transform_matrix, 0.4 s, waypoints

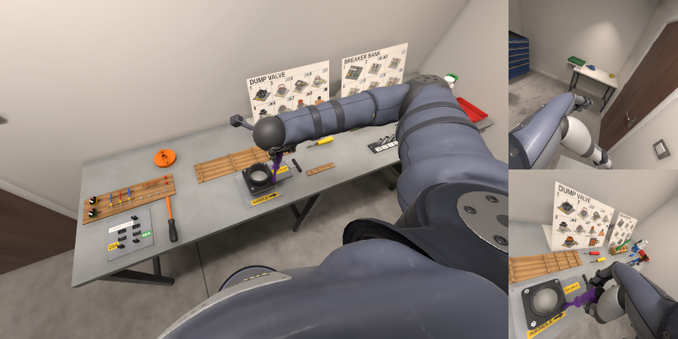R 437 -238 1114, -1 1 -100, 59 -81 -1, 20, tips 15 28 124, 24 60 125, 5 65 124, -11 43 56, -22 42 51. L 397 405 1463, 74 40 -54, 48 -88 0, 96, tips 15 12 123, 21 -106 124, 4 -106 125, -13 -107 122, -28 -104 102. Base. Head -22 57. Camera 114 -25 1614, 50 -21 -84, -38 -92 0
right matrix: 0.806 0.591 -0.010 0.437 0.591 -0.806 0.007 -0.238 -0.004 -0.012 -1.000 1.114; gripper: 0.020; thumb: 0.015 0.028 0.124; index: 0.024 0.060 0.125; middle: 0.005 0.065 0.124; ring: -0.011 0.043 0.056; little: -0.022 0.042 0.051
left matrix: 0.474 0.479 0.739 0.397 0.259 -0.878 0.403 0.405 0.842 0.000 -0.540 1.463; gripper: 0.096; thumb: 0.015 0.012 0.123; index: 0.021 -0.106 0.124; middle: 0.004 -0.106 0.125; ring: -0.013 -0.107 0.122; little: -0.028 -0.104 0.102
base: 0.000 0.000 0.000
head: -0.390 1.000

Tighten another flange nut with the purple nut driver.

right matrix: 0.949 0.316 -0.012 0.438 0.316 -0.949 0.005 -0.239 -0.010 -0.008 -1.000 1.120; gripper: 0.005; thumb: 0.019 0.054 0.115; index: 0.022 0.050 0.121; middle: 0.005 0.051 0.119; ring: -0.011 0.044 0.056; little: -0.021 0.041 0.052
left matrix: 0.474 0.479 0.739 0.398 0.258 -0.878 0.403 0.404 0.842 -0.001 -0.540 1.463
head: -0.388 0.998
